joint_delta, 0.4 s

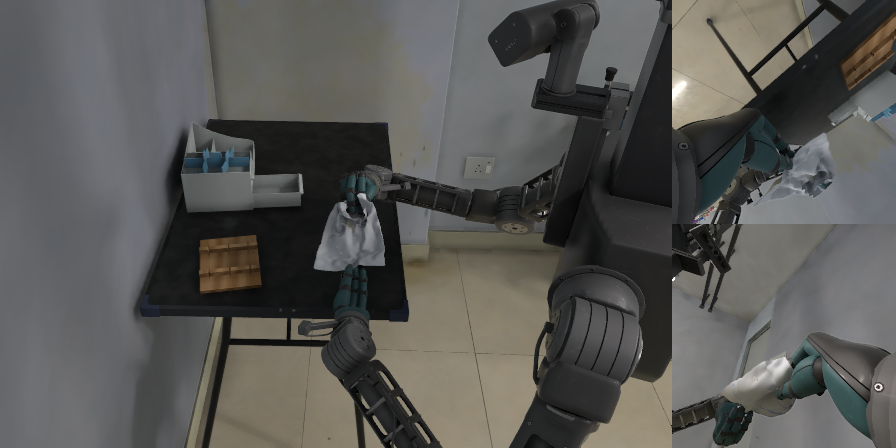R joints 22 28 -16 84 144 -75 -64, 501 -132 941, -21 96 -20, 31 26 92, 0, tips 11 38 126, 23 47 125, 6 53 127, -10 43 56. L joints 6 30 -22 118 87 -52 128, 464 21 901, 24 -88 40, -11 39 91, 0, tips 16 -43 125, 22 -54 127, 4 -44 123, -12 -47 122. Torso joints 235. Base. Camera 175 897 1737, 27 -74 -61, -94 -35 2

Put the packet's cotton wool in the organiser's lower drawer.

R500487533490479477521501t505522492i499495498m500491495r500500500 L486510515501519496483500t506455471i496530484m501509494r500500500 B500500500
